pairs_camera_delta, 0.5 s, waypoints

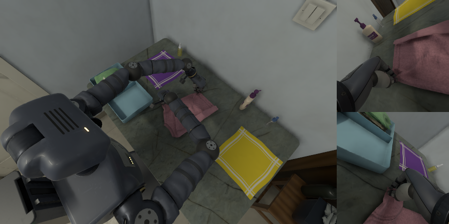R -38 -62 989, 2 44 90, -42 -81 40, 0, tips 15 38 125, 17 54 126, 6 44 74, -10 40 66, -21 39 59. L 194 -138 1018, 1 44 90, -91 -37 19, 0, tips 15 -41 125, 16 -54 126, 6 -45 63, -10 -43 56, -22 -42 51. Base. Camera 876, -2 -44 -90

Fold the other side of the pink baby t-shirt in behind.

R: position x=+2 y=+4 z=+1 rotation rx=-0.1 ry=+0.0 rz=+0.0 grip=+1 thumb thumb_x=+2 thumb_y=+20 thumb_z=-8 index index_x=+3 index_y=-22 index_z=-9 middle middle_x=+0 middle_y=+0 middle_z=-5 ring ring_x=+0 ring_y=+0 ring_z=-5 little little_x=+1 little_y=+0 little_z=-4 | L: position x=+0 y=+0 z=+1 thumb thumb_x=+7 thumb_y=-44 thumb_z=-27 index index_x=+10 index_y=+44 index_z=-29 middle middle_x=+0 middle_y=+0 middle_z=+0 ring ring_x=+0 ring_y=+1 ring_z=+0 little little_x=+0 little_y=+0 little_z=+0 | base forward=+0 left=+0 turn_left=+0.0
